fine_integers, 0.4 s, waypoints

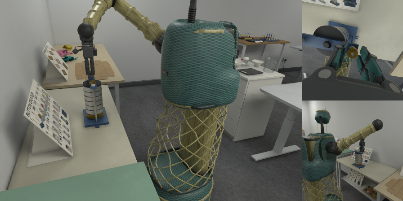R 586 -232 286, -1 0 -100, -22 -97 0, 38. Base. Camera 812 995 698, -42 -79 -45, -89 45 4
58552,-23185,28598,-31212,3512,160,3799,0,0,0

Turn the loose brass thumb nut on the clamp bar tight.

58548,-23145,28689,-29720,-10017,93,3801,-1,3,-10
